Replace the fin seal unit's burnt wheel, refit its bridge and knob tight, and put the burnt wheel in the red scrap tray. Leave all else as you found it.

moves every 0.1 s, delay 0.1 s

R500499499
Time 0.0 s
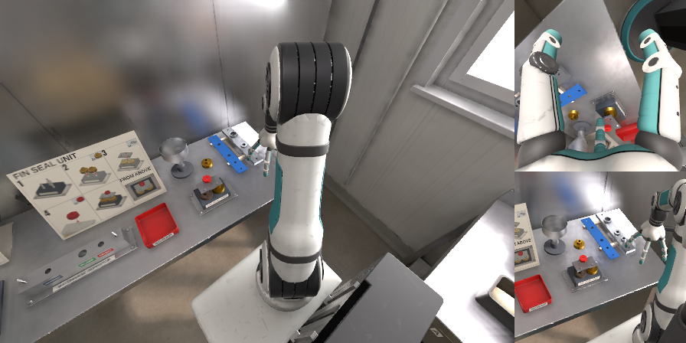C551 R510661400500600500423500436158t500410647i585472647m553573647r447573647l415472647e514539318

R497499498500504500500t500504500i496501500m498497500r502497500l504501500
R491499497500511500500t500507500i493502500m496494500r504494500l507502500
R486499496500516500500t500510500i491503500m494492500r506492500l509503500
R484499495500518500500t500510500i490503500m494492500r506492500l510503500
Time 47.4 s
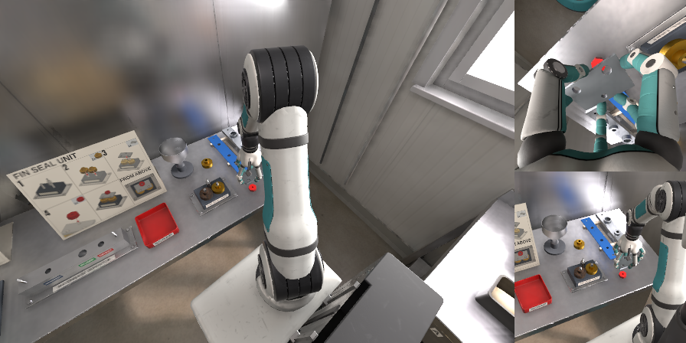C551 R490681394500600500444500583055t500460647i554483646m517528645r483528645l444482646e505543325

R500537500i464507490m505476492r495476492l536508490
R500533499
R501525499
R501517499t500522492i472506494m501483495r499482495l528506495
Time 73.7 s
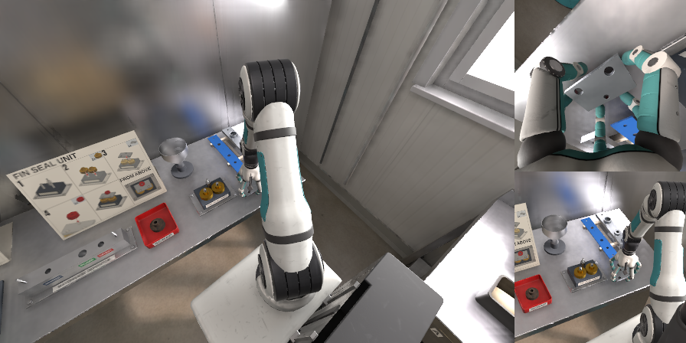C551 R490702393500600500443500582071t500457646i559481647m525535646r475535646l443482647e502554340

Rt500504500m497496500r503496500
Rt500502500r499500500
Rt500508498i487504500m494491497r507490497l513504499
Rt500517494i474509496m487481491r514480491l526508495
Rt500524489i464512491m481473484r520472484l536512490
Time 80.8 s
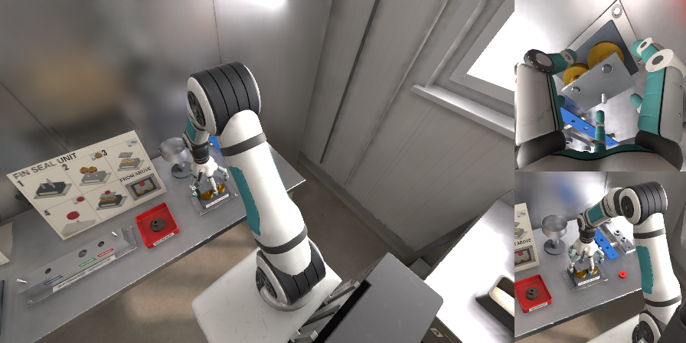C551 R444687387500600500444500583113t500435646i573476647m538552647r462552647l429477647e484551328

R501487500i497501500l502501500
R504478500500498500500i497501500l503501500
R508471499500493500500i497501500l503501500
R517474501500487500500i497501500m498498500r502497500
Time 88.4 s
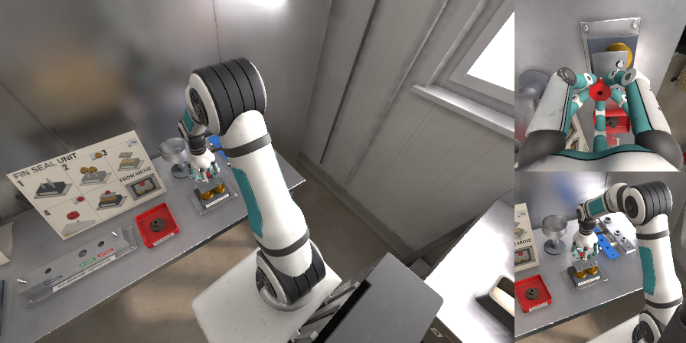C551 R442678388500600500461500408030t500477646i521492645m513518645r486519646l478493646e486548325

R502508500
R501507500m486477483r515473480
hold
hold
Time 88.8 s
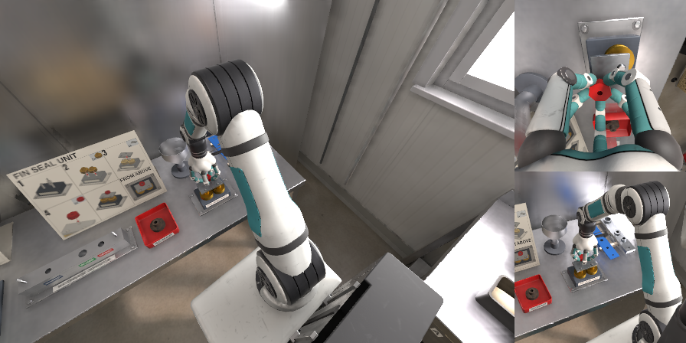C551 R443682388500600500460500408030t500477645i521493645m513518645r486519646l479493646e485550327

hold
R501500500500521500500
R501501500500543500500
R501501500500552500500
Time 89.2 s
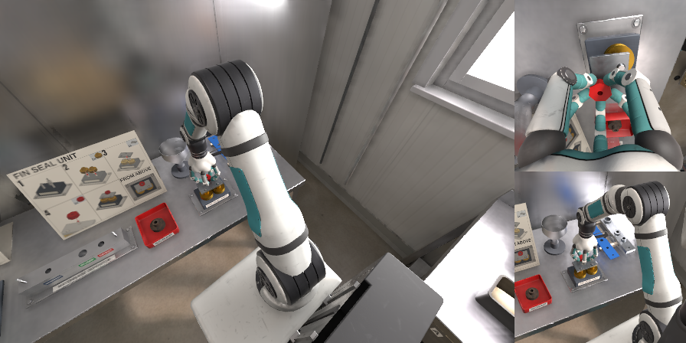C551 R442682389500600500450500413030t500477645i521493645m513518645r486519646l479493646e485550327

R501500500499553500500m486476483r514472480
R501500500499553500500
R501501500500553500500
R501501500500553500500
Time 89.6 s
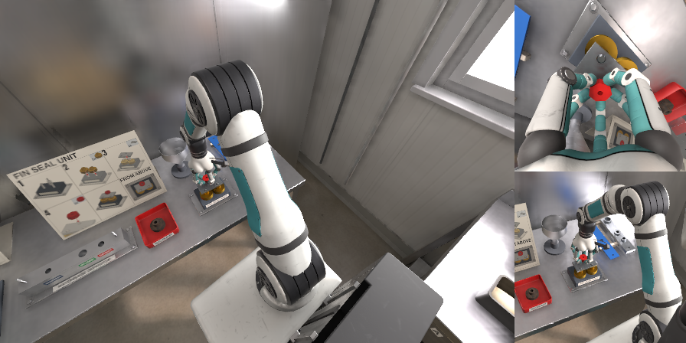C551 R442682389500600500404500473030t500477645i521492645m514518645r487519646l479493645e485550327

R502500500500553500500
R502501500500552500500
R502501500500552500500
R502500500500553500500i476512483r513471480
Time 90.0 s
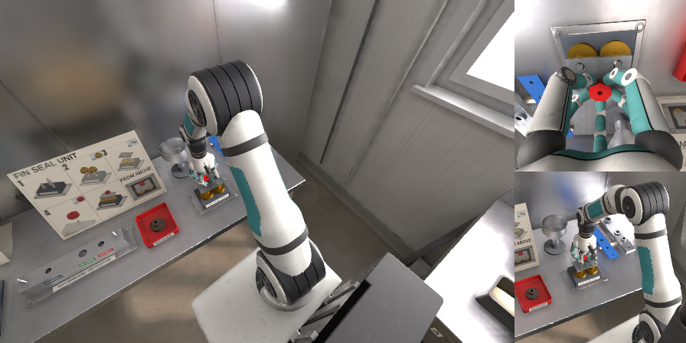C551 R442682389500600500408500539030t500477645i521492645m514518645r487519646l479493645e485550327

R502501500500553500500
R502501500500553500500
R502501500500553500500
R502501500500553500500
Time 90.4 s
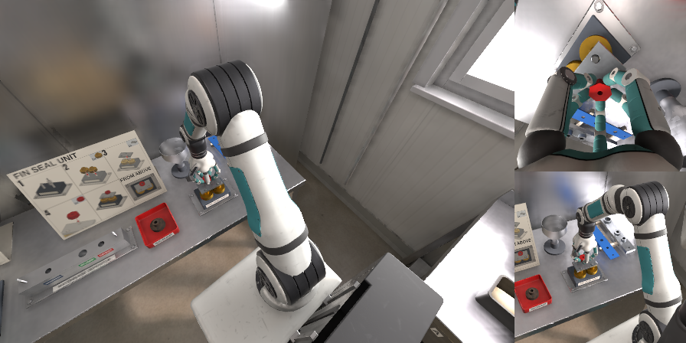C551 R442682389500600500471500596030t500477645i521492645m514518645r486519646l479493645e485550327

R502501500500553500500
R502501500500553500500
R502501500500553500500
R502501499501552500500
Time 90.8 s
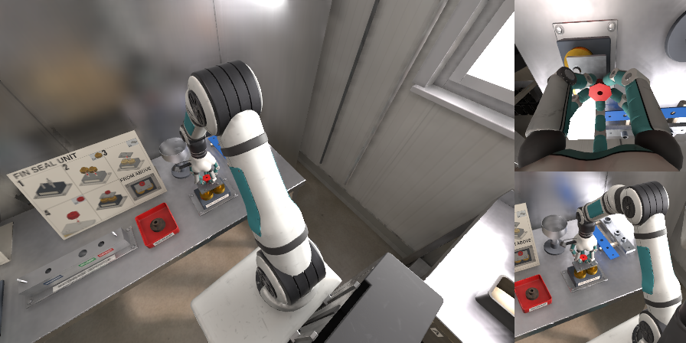C551 R442682389500600500547500588030t500477645i521492645m513518645r486519646l479493645e485550328

R502501499501552500500
R502501499500553500500
R502501499500553500500
R502501499500553500500
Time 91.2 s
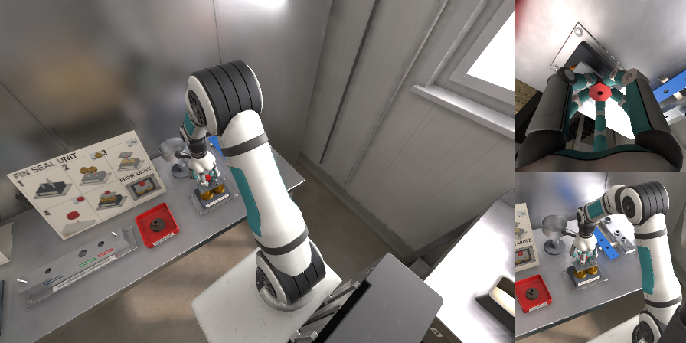C551 R442682389500600500592500540030t500477645i521492645m513518645r486519646l479493645e485550327

R502501499500553500500t500516491i481509489m489482489r510477486l522507487
R502501499500553500500t500506497i493503497m496494497r504492496l508502496
R501501499500549500500t500499500i500500501m501500500r500500501l500500501
R501501499500531500500i501500500r500501500l499500500
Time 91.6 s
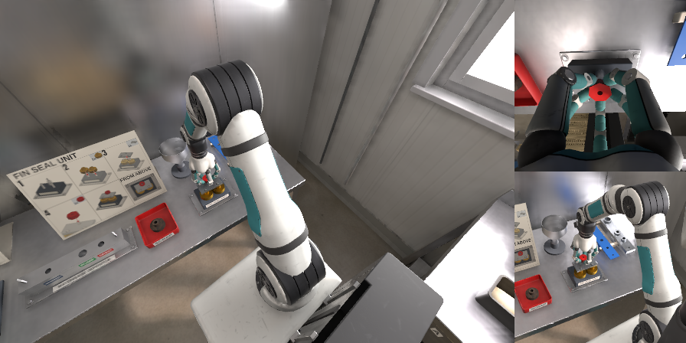C551 R442682389500600500589500455031t500476645i521492645m513518646r486519646l478493646e485550327

R501501499500512499500t500499500m500500499
Ri501500499m500500499r499500499
R501501499500497500500t500497499i502500499m501502499r498501499l498499499
R501500499500478501500t500496499i504500499m502503500r497502499l497498499
